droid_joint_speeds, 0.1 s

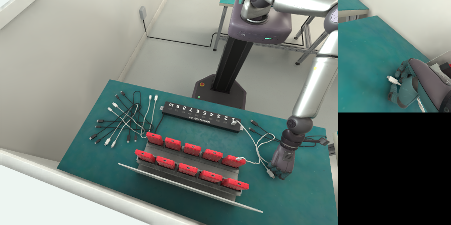R joints -36 77 -25 66 14 3 25, 714 237 -4, 9 2 -100, 100 0 9, 10, tips 17 30 106, 18 65 108, 6 43 74, -10 40 66, -21 39 59. Torso joints 746. Base. Camera 931 -154 754, -42 -18 -89, -29 95 -6

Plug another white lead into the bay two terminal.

[0.00, 0.03, -0.01, -0.06, 0.01, 0.03, 0.01, 0.94, 0.004, 0.043, 0.001, 0.010, -0.049, 0.001, 0.000, 0.000, 0.000, 0.000, 0.000, 0.000, 0.000, 0.000, 0.000, -0.001, 0.000, 0.000, 0.00]
